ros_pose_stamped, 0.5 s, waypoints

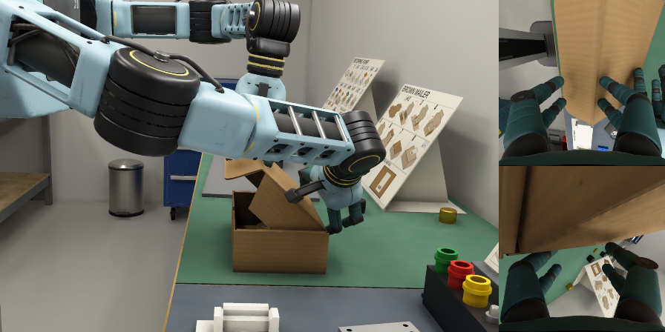R 563 -37 92, 0 77 -64, -44 58 69, 65, tips 18 -40 132, 19 41 131, -19 40 131, -19 -40 131. L 428 -31 178, -14 0 -99, 99 0 -14, 49, tips 19 32 131, 19 -33 131, -19 -32 131, -19 33 131. Base. Camera 383 -914 357, 5 97 -22, 100 -4 4
right_pose: {position: {x: 0.5634, y: -0.0372, z: 0.0922}, orientation: {x: -0.203, y: 0.883, z: 0.412, w: 0.097}}
right_gripper: {position: 0.0646}
right_thumb: {thumb_x: 0.0182, thumb_y: -0.0402, thumb_z: 0.1316}
right_index: {index_x: 0.0186, index_y: 0.0406, index_z: 0.1313}
right_middle: {middle_x: -0.0186, middle_y: 0.0398, middle_z: 0.1315}
right_ring: {ring_x: -0.0186, ring_y: -0.0404, ring_z: 0.1312}
left_pose: {position: {x: 0.4282, y: -0.0309, z: 0.1782}, orientation: {x: -0.706, y: -0.705, z: 0.047, w: 0.050}}
left_gripper: {position: 0.0488}
left_thumb: {thumb_x: 0.0189, thumb_y: 0.0323, thumb_z: 0.1313}
left_index: {index_x: 0.0186, index_y: -0.0327, index_z: 0.1313}
left_middle: {middle_x: -0.0186, middle_y: -0.0323, middle_z: 0.1311}
left_ring: {ring_x: -0.0186, ring_y: 0.0328, ring_z: 0.1307}
base: {forward: 0.0000, left: 0.0000, turn_left: 0.000}

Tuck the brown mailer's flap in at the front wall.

right_pose: {position: {x: 0.5633, y: -0.0372, z: 0.0923}, orientation: {x: -0.203, y: 0.883, z: 0.412, w: 0.097}}
right_gripper: {position: 0.0649}
right_thumb: {thumb_x: 0.0184, thumb_y: -0.0398, thumb_z: 0.1314}
right_index: {index_x: 0.0186, index_y: 0.0409, index_z: 0.1313}
right_middle: {middle_x: -0.0186, middle_y: 0.0402, middle_z: 0.1315}
right_ring: {ring_x: -0.0186, ring_y: -0.0409, ring_z: 0.1312}
left_pose: {position: {x: 0.4394, y: -0.0304, z: 0.1529}, orientation: {x: -0.707, y: -0.706, z: -0.031, w: -0.030}}
left_gripper: {position: 0.0489}
left_thumb: {thumb_x: 0.0189, thumb_y: 0.0324, thumb_z: 0.1313}
left_index: {index_x: 0.0186, index_y: -0.0328, index_z: 0.1313}
left_middle: {middle_x: -0.0186, middle_y: -0.0324, middle_z: 0.1310}
left_ring: {ring_x: -0.0186, ring_y: 0.0329, ring_z: 0.1306}
base: {forward: 0.0001, left: 0.0000, turn_left: 0.000}
